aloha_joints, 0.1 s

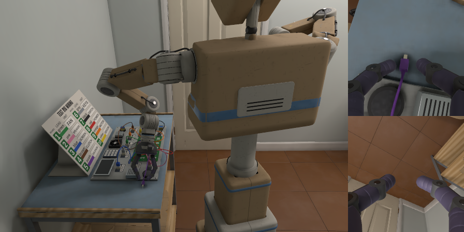R joints 112 42 -113 136 -71 -5 76, 321 -254 231, 17 4 -98, -26 97 0, 26, tips 0 -21 146, 0 21 147. L joints 70 50 -128 117 -72 -13 74, 75 409 41, -50 23 -84, -2 96 28, 24, tips 0 21 146, 0 -20 147. Torso joints 659. Base. Camera -842 430 772, 88 -16 -45, -20 -98 -5
[1.221, 0.871, -2.234, 2.035, -1.260, -0.225, 1.288, 0.19, 0.000, 0.021, 0.146, 0.000, -0.020, 0.147, 1.958, 0.738, -1.978, 2.372, -1.233, -0.079, 1.328, 0.20, 0.000, -0.021, 0.146, 0.000, 0.021, 0.147, 0.659, 0.000, 0.000, 0.000]

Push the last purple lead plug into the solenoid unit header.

[1.223, 0.897, -2.234, 2.036, -1.240, -0.226, 1.226, 0.16, 0.000, 0.018, 0.145, 0.000, -0.016, 0.146, 1.958, 0.738, -1.978, 2.371, -1.233, -0.078, 1.328, 0.20, 0.000, -0.022, 0.146, 0.000, 0.022, 0.147, 0.659, 0.000, 0.000, 0.000]
